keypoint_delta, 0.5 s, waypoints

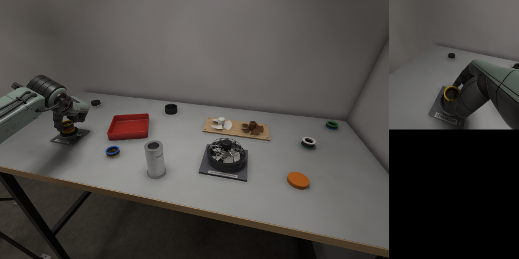R -482 391 642, -47 87 13, 24 -1 97, 24, tips 20 26 149, 20 84 150, 8 54 76, -14 51 67. Base. Camera 1312, 1 54 84, 100 -1 0

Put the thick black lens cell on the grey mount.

R499500499498500498502500507t500498500i500501500m500500500r500500500 B500500500
